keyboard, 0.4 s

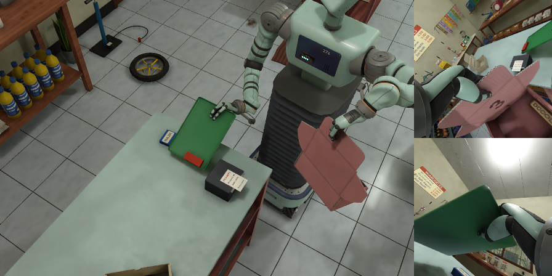R 49 1246 1020, -77 30 -56, -33 -94 -3, 0, tips 7 36 103, 18 44 105, 3 47 106. L 422 984 740, -9 100 -3, 90 9 43, 0, tips 14 -33 104, 18 -44 106, 4 -44 104. Base. Camera 2180, 1 80 59, 100 -2 0

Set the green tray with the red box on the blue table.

R> d5 f43 w8 k2 q4 j8 index 0 -5 -3 middle 0 -4 -5
